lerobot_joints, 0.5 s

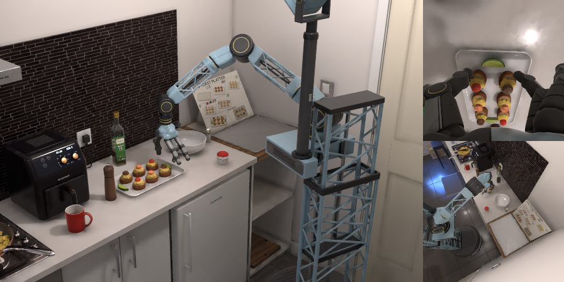R joints -21 59 39 85 -45 51 -123, 602 543 83, 1 0 -100, -95 -31 -1, 89, tips 0 -57 176, 30 124 157, 0 55 178, -30 124 157. Torso joints 654. Camera -1778 1578 1354, 80 -43 -42, -48 -88 0
{"j1.pos": -20.6, "j2.pos": 59.1, "j3.pos": 39.5, "j4.pos": 85.5, "j5.pos": -44.8, "j6.pos": 51.3, "j7.pos": -123.3, "grip.pos": 58, "thumb_x.pos": 0.0, "thumb_y.pos": -56.9, "thumb_z.pos": 176.2, "index_x.pos": 30.3, "index_y.pos": 124.0, "index_z.pos": 157.2, "middle_x.pos": 0.0, "middle_y.pos": 55.0, "middle_z.pos": 178.3, "ring_x.pos": -30.3, "ring_y.pos": 123.9, "ring_z.pos": 157.2, "t1.pos": 653.6}

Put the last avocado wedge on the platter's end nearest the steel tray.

{"j1.pos": -15.6, "j2.pos": 48.7, "j3.pos": 43.9, "j4.pos": 94.2, "j5.pos": -40.2, "j6.pos": 53.8, "j7.pos": -123.7, "grip.pos": 59, "thumb_x.pos": 0.0, "thumb_y.pos": -57.7, "thumb_z.pos": 176.1, "index_x.pos": 30.3, "index_y.pos": 124.2, "index_z.pos": 157.1, "middle_x.pos": 0.0, "middle_y.pos": 55.7, "middle_z.pos": 178.3, "ring_x.pos": -30.3, "ring_y.pos": 124.0, "ring_z.pos": 157.3, "t1.pos": 653.6}
